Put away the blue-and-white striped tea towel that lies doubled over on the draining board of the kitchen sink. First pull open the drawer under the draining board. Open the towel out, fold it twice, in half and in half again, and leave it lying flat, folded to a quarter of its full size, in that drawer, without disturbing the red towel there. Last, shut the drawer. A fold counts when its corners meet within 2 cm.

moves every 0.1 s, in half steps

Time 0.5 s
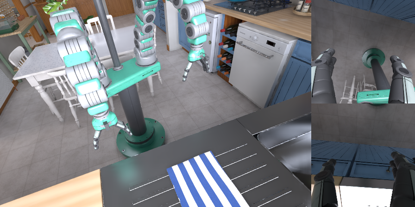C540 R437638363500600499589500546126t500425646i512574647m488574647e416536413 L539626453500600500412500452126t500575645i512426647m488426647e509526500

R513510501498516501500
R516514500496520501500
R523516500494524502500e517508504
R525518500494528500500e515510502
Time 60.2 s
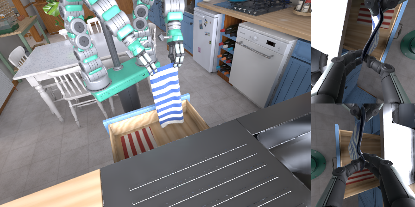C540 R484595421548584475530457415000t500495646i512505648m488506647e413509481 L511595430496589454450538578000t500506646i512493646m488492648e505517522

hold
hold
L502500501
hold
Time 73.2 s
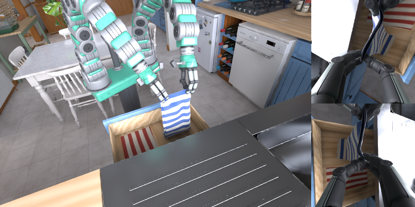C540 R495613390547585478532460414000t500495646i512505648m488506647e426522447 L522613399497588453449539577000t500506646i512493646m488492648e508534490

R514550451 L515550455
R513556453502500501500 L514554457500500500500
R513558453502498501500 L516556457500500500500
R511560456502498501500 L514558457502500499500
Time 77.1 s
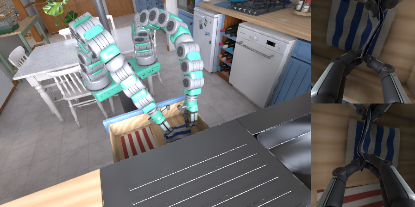C540 R495676400543590490538473412000t500495646i512505648m488506647e437559422 L523677408486595471451519585000t500506646i512493646m488492648e518570476

R493524512 L496524516
R496516507 L499514511
R499508502501500502500
hold
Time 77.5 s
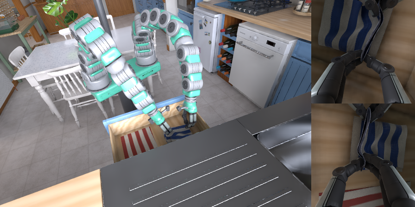C540 R494679402542590491538473412000t500495646i512505648m488506647e437561422 L522680410486595471451519585000t500506646i512493646m488492648e519572476

hold
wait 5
R500502494 L501500498
R500506492 L501502498
R501508489 L501502498
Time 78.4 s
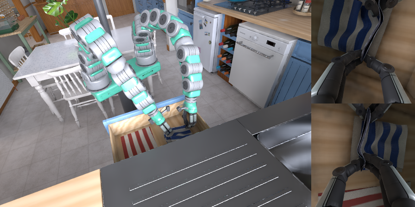C540 R495680402542590491538473411000t500495646i512505648m488506647e438562422 L522680410486595472451518585000t500506646i512493646m488492648e519573476

R501506489 L503502497
L501500498
hold
hold
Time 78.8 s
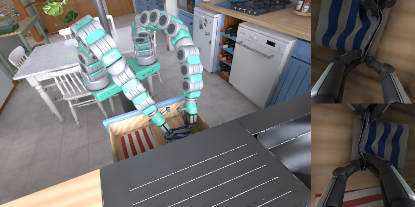C540 R495680401542590491538473412000t500495646i512505648m488506647e438562421 L522681410486595472451518585000t500506646i512493646m488492648e518573475

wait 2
Rt500520487i500483490m500485491
Rt500500496i500501497m500502497
Rt500483499i500517498m500516499
Rt500478500i500520499m500519500
Rt500479501i500520500m500519501 Lt500472483
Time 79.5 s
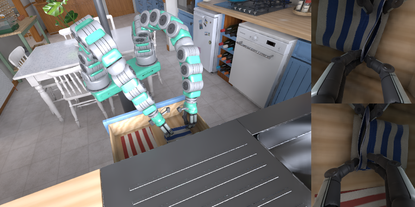C540 R495680401542590491538473412024t500479645i512520646m488520646e438562421 L522681409486595471451519585000t500506646i512493646m488492648e519573475

Rt500490500i500510500m500509500
Rt500498500i500503500m500503500
Ri500499500
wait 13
Lt500474484i500519490m500522488
Lt500489492i500507495m500509494
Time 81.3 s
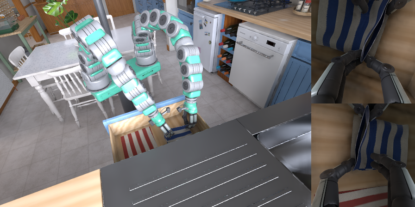C540 R495680401542590491538473412035t500474645i512525646m488526646e438562421 L522681409486595471451519585000t500506646i512493646m488492648e519573476

Lt500509498i500490499m500492498
Lt500520500i500483500m500484499
Lt500521501i500481501m500482500
Lt500515501i500487501m500487501
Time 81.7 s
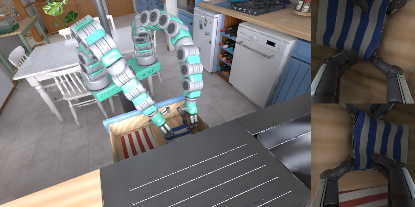C540 R495680401542590491538473412035t500474645i512525646m488526646e438562421 L522681409486595471451519585030t500524646i512477646m488477647e519573476

Lt500505500i500495500m500495500
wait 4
L500498500
hold
hold
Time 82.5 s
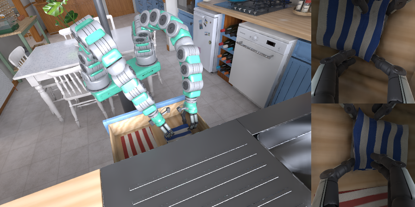C540 R495680401542590491538473412035t500474645i512525646m488526646e438562421 L522680409486595471451519585035t500527646i512475646m488475646e518573476

hold
R498500499 L502498499502500499500
R493500498 L504498501503500495500
R484498496 L507498504503500489500
R475498492 L510498506504500483500
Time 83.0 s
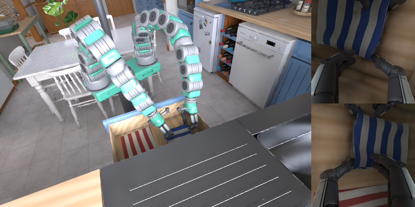C540 R493680400542590491538473412035t500474645i512525646m488526646e436562420 L523680410490596473452519586035t500527646i512475646m488475646e517571475

R471498491 L512498507507500480500
R470500489 L511498510507500480500
R470498489 L512498507507500480500
R473492492 L512490507507500480500
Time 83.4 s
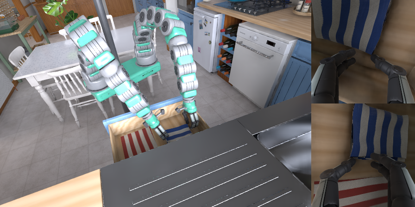C540 R487680398542590491538473412035t500474645i512525646m488526646e430562417 L526679412505597478455522587035t500527646i512475646m488475646e512567471

R480476495 L508476506505500486500e477480498
R489458497 L503460503502500493500e486472510
R496444499 L501450502501500498500
R498444501 L502448501
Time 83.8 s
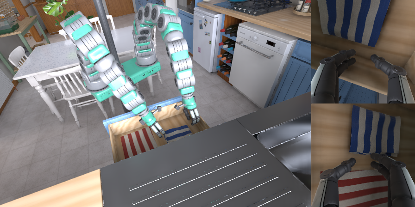C540 R484672397542590490538473412035t500474645i512525646m488525646e427555420 L527672413511597480457523587035t500527646i512475646m488475646e508561472

R500454500 L500456500
R500468500 L499470498
L499484498
hold
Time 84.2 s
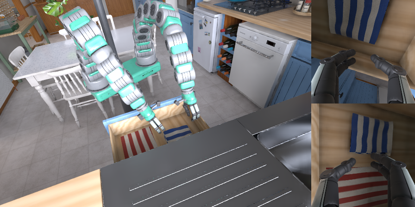C540 R484665397542590491538473412035t500474645i512525646m488525646e426549424 L527665412511597480457523587035t500527646i512475646m488475646e508557474

hold
hold
R500488500t500495500i500505500m500505500 L500486500t500505500i500495500m500495500
R500474500t500489500i500511500m500510500 L500466500t500510500i500490500m500489500
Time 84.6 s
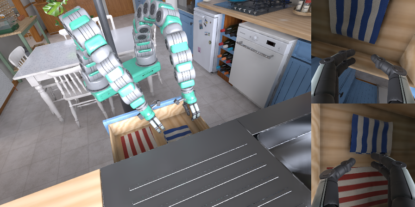C540 R484663397542590491538473412039t500472645i512527646m488527646e426549424 L527663413511597480457523587039t500529646i512473646m488473647e507556474

R500456500t500484500i500516500m500515500 L502440499t500512500i500488500m500488500
R498442501t500482500i500518500m500518500 L502420501
R485438506499502504500t500482500i500519500m500519500 L504408509498500499500
R466440513499506511500t500482500i500519500m500519500 L506406517495500497500
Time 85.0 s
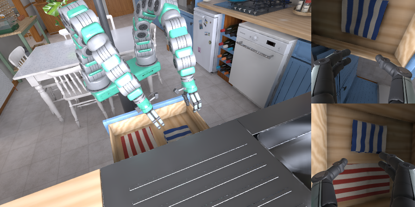C540 R481651398540591490538473411080t500451646i512548647m488548647e425540431 L528645414512597478457525587059t500539646i512463646m488463646e506546479

R444452523497510519500t500486500i500518500m500518500e522446585 L511408528491500496500
R426468532495512528500t500488500e534456599 L518418537488498495500
R414478541496514532500e535468603 L521422542486498495500
R411482546496514532500 L519430543486500495500
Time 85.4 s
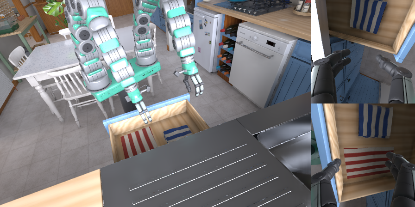C540 R465645405521596483534477409108t500437646i512562647m488562647e429530450 L532628421516594470457534584060t500539646i512462646m488462646e506533494

R418486558501512529500t500498500 L518440537488500495500
R431488569507510525500 L513458528491500496500
R445494584511506520500 L506478515
R455496598516502512500 L504490507
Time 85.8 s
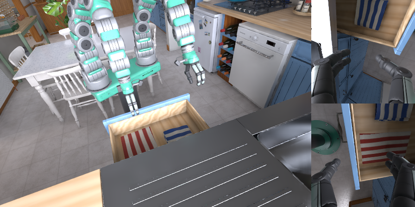C540 R450642421505599486531485406110t500436646i512563647m488563647e431527468 L534620426518592464459540582060t500539646i512462646m488462646e507527505

R463498603519500510500
R466500602521500509500 L500500500
R471514594518500508500
R475532581516500506500
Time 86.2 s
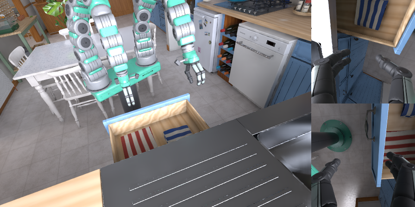C540 R443644441501600498532498405110t500436646i512563647m488563647e427525479 L534619426518592465459540582060t500539646i512462646m488462646e507527505

R483554556511500503500
R490570534507500502500
R494576516
R501572502
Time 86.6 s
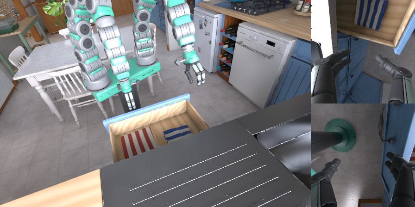C540 R441659447499600502532503405110t500436646i512563647m488563647e430531474 L534619426518592465459540582060t500539646i512462646m488462646e507527506

R501570496
R502566491498500499500
R505552480495500497500
R509540471493500498500
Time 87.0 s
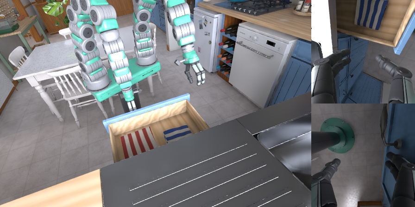C540 R442671444500600501532501405110t500436646i512562647m488562647e435541462 L534619426518592465459540582060t500539646i512462646m488462646e507527505

R516528450491500496500
R520520435488500495500
R527514419486500495500i500504499m500503499
R530512408484500496500m500504499
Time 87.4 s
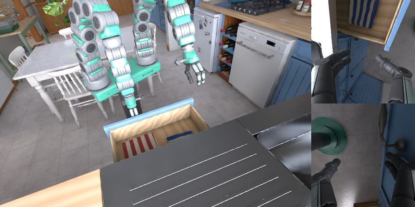C540 R447676430502600492532492405108t500436646i512560647m488560647e438546454 L534619426518592465459540582060t500539646i512462646m488462646e507527505

R534510398484500496500i500505499
R535508394484500494500m500505499
R534508392484500494500i500506499m500506499
R535508390484500494500i500506498
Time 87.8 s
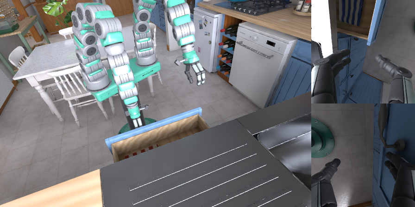C540 R455678407506598482531481407109t500436646i512561647m488562647e442550444 L534619426518592465459540582060t500539646i512462646m488462646e507527506

R535506390486500495500m500505498
R534504392486500495500i500506498m500505498
R533504396489500497500m500506498
R531502403491500496500i500507498
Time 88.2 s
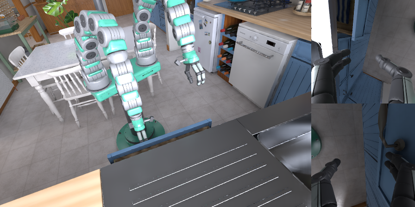C540 R462679385508596474531473409109t500436646i512561647m488561647e445556434 L534619426518592465459540582060t500539646i512462646m488462646e507527505

R526502417m500507498
R523500428493500498500i500507498
R520500441
R518500448m500506499
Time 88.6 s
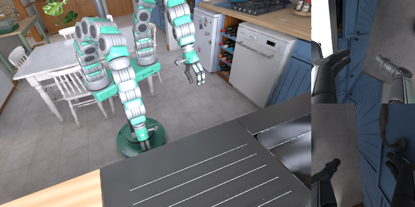C540 R467679371509595472531470410110t500436646i512563646m488563646e447561426 L534619426518592465459540582060t500539646i512462646m488462646e507527505

R514500457498500499500
R511500464
R510498468
R509498471498500499500m500504499
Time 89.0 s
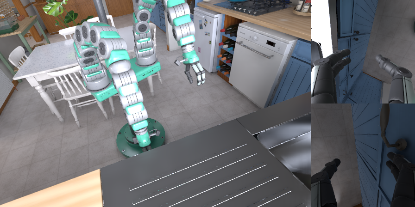C540 R469679363510595471531469410112t500436646i512564646m488564646e448564421 L534619426518592465459540582060t500539646i512462646m488462646e507527505

R508500475i500504499
R507500480i500504500m500503499
R504500484i500498501m500498501
R503500489i500496501m500496501
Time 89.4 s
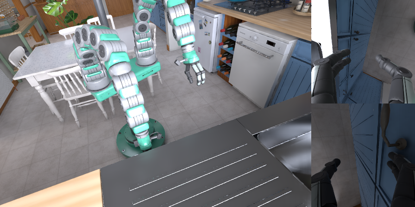C540 R471679359510595470531468410113t500436646i512565646m488565646e448566418 L534619426518592465459540582060t500539646i512462646m488462646e507527505

Ri500496501m500496501
R500502500500500500500
hold
R499502502500500500500
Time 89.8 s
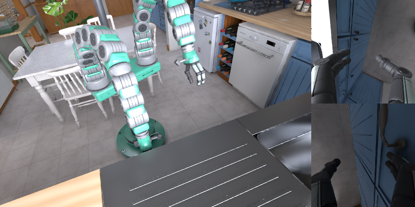C540 R471679358510595470530468410110t500436646i512563647m488563647e448566418 L534619426518592465459540582060t500539646i512462646m488462646e507527505

hold
R498500507
R496498516
R493496529
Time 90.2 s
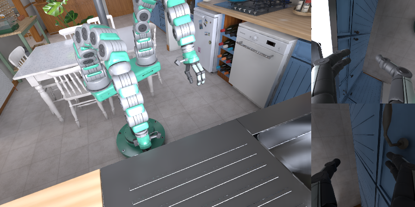C540 R470679361510595470531468410110t500436646i512563647m488563647e447565419 L534619426518592465459540582060t500539646i512462646m488462646e507527505

R487492538502500499500
R484484552502500501500
R481476561
R479464570504500501500
